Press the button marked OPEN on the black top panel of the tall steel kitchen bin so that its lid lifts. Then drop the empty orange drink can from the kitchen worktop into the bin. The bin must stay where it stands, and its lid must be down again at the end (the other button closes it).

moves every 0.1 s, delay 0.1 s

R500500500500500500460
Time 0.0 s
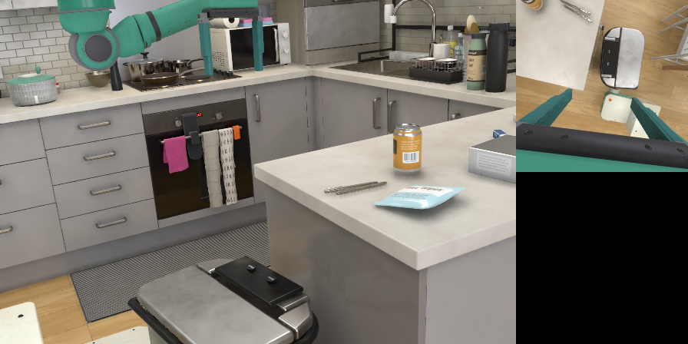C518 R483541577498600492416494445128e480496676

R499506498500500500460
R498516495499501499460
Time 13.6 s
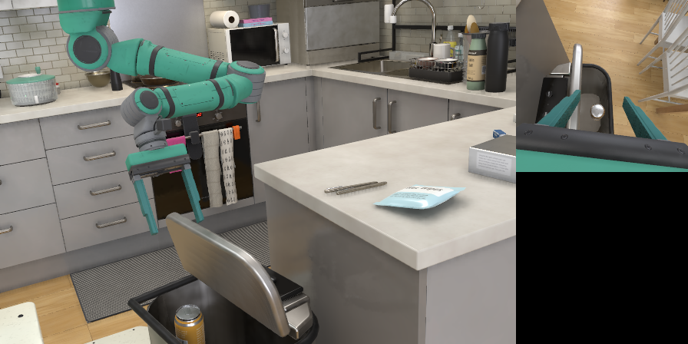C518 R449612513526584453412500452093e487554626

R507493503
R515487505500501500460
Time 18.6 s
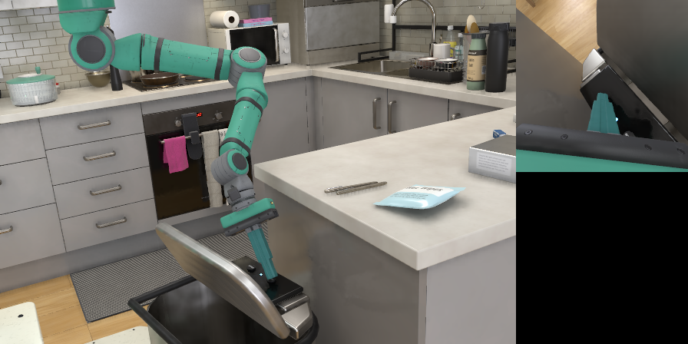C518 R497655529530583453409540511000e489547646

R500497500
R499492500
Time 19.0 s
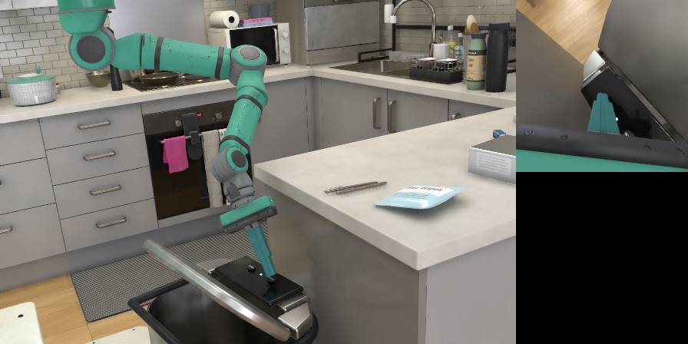C518 R497652529530583453409540511000e489546646

R497459505500500500540
R495451507500500500540
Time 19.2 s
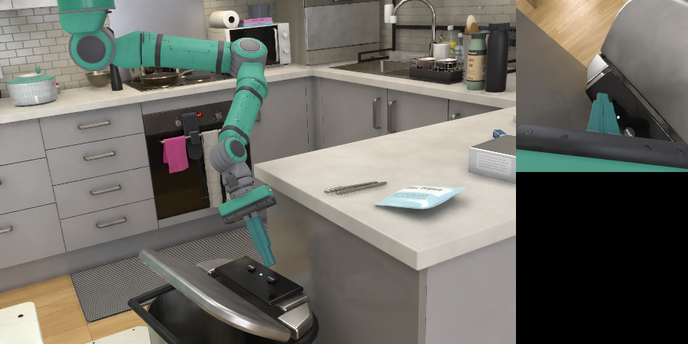C518 R497645530530583453409540511015e490541647

R494448509500500500540e501459513
R493448509500500501540e499458514
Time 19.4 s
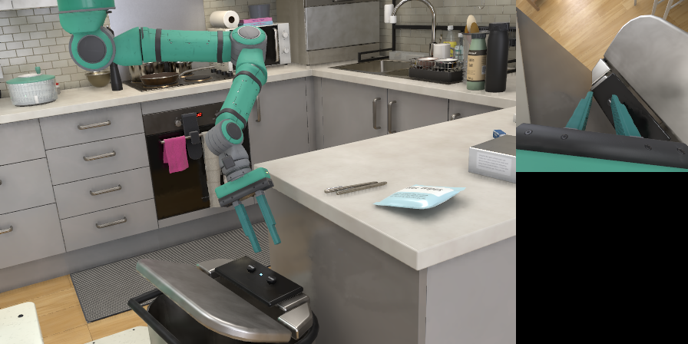C518 R495631532531582453409540511069e491528651

R493450510500500501540e497457513
R493453510500501500540e496458512
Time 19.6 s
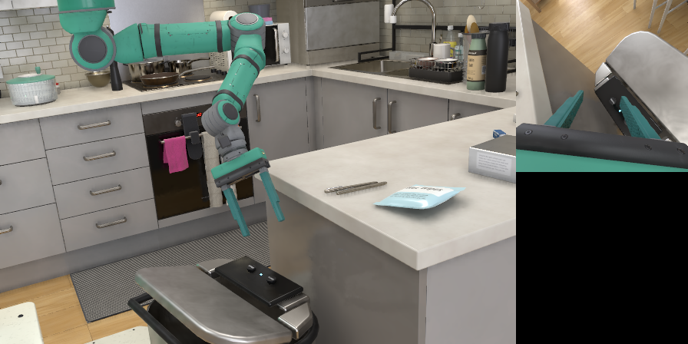C518 R494620535530583453409540510108e490519654

R494462509500501500520e495465510
R496473506e496475506
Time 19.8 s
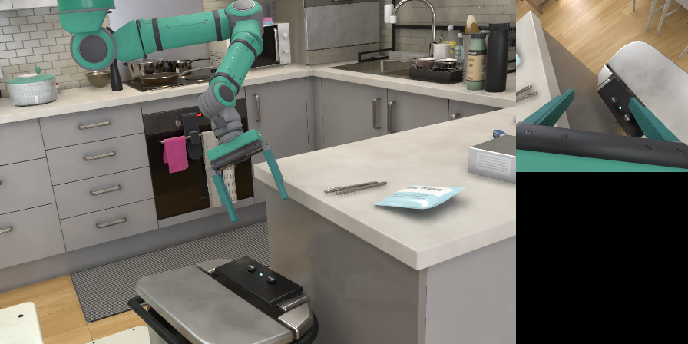C518 R493612536530582452409540511128e490514655

R498486503e498487503
Re499496500
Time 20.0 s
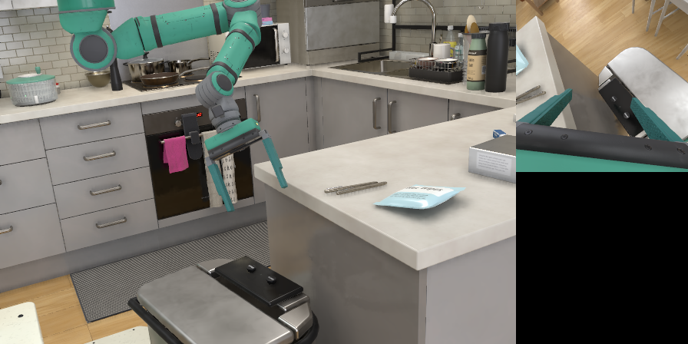C518 R492607538530583452409540511128e488508658

R500499500
hold
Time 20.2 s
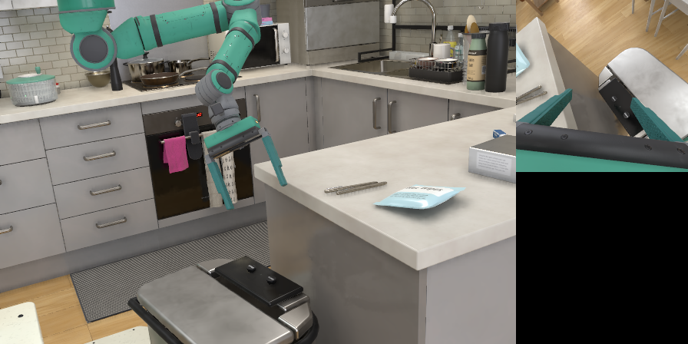C518 R492607538530583452409540511128e488507657

hold
hold
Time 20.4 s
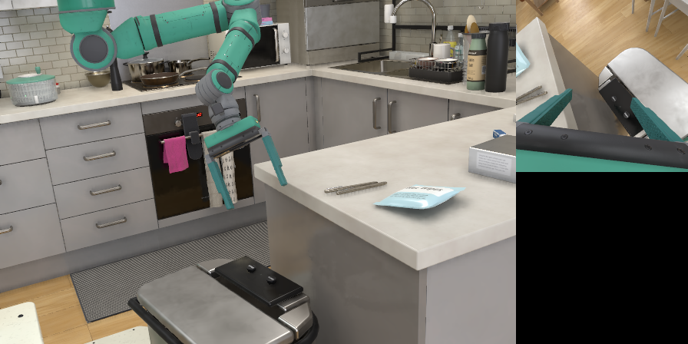C518 R492607538530583452409540511128e488507658

hold
hold
